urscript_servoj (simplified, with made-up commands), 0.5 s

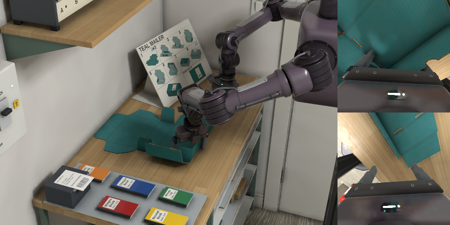R joints 72 50 -94 109 -73 -19 88, 416 -187 95, 7 4 -100, 85 -53 4, 100. L joints 67 23 -98 79 -58 -19 92, 493 53 15, 13 -12 -98, -75 -66 -2, 110. Torso joints 849. Base. Camera 47 1624 1199, 27 -81 -53, -95 -31 -1
right: servoj([1.2509, 0.8807, -1.6344, 1.9038, -1.2658, -0.3266, 1.5281])
right: rq_move(24)
left: servoj([1.1687, 0.4021, -1.7159, 1.3787, -1.0156, -0.3363, 1.6024])
left: rq_move(1)
set_torso([0.849])
set_base([0.000, 0.000, 0.0000])

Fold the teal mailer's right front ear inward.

right: servoj([1.1895, 0.9827, -1.7148, 2.0299, -1.0934, -0.3260, 1.1366])
left: servoj([1.1505, 0.3946, -1.7217, 1.3423, -0.9893, -0.3062, 1.5711])
left: rq_move(0)
set_base([0.000, 0.000, 0.0002])
